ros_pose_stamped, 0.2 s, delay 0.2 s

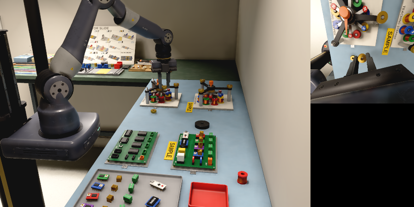R 421 336 114, 1 0 -100, 95 30 1, 24. Base. Camera 570 -952 540, -14 92 -37, 99 14 -3
pose: {position: {x: 0.4214, y: 0.3359, z: 0.1140}, orientation: {x: 0.590, y: 0.807, z: 0.004, w: 0.001}}
gripper: {position: 0.0242}
base: {forward: 0.0000, left: 0.0000, turn_left: 0.000}

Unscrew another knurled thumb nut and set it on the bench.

pose: {position: {x: 0.4388, y: 0.2960, z: 0.0453}, orientation: {x: 0.865, y: 0.502, z: 0.001, w: 0.001}}
gripper: {position: 0.0000}
base: {forward: 0.0000, left: 0.0001, turn_left: 0.000}
